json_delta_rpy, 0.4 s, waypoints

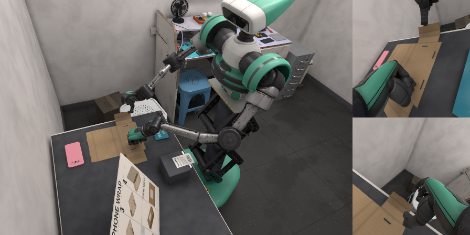R 533 -194 82, 25 -3 -97, 19 -98 8, 39, tips 15 10 116, 15 84 117, 6 44 74, -10 40 66, -21 39 60. L 534 9 14, 0 -2 -100, -77 64 -2, 0, tips 21 -44 80, 18 -45 123, 6 -44 75, -10 -40 66, -22 -39 60. Base. Camera 748 801 995, -34 -64 -69, -91 40 9

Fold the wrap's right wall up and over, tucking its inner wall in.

{"right": {"position": {"x": 10.3, "y": -12.1, "z": 3.1}, "rotation": {"roll": -4.7, "pitch": 4.2, "yaw": 30.0}, "thumb": {"thumb_x": 0.0, "thumb_y": -0.7, "thumb_z": 0.0}, "index": {"index_x": 0.0, "index_y": 0.2, "index_z": 0.0}, "middle": {"middle_x": 0.0, "middle_y": 0.0, "middle_z": 0.1}, "ring": {"ring_x": 0.0, "ring_y": 0.1, "ring_z": -0.8}, "little": {"little_x": -0.2, "little_y": 0.0, "little_z": -0.3}}, "left": {"position": {"x": -2.6, "y": 0.9, "z": -7.5}, "rotation": {"roll": 0.4, "pitch": 0.5, "yaw": 0.0}, "thumb": {"thumb_x": 0.7, "thumb_y": -0.5, "thumb_z": 0.4}, "index": {"index_x": 0.0, "index_y": 0.0, "index_z": -1.0}, "middle": {"middle_x": 0.0, "middle_y": 0.0, "middle_z": -0.1}, "ring": {"ring_x": -0.4, "ring_y": 0.6, "ring_z": -0.5}, "little": {"little_x": 0.2, "little_y": 0.0, "little_z": 0.8}}, "base": {"forward": -0.1, "left": 0.1, "turn_left": 0.0}}
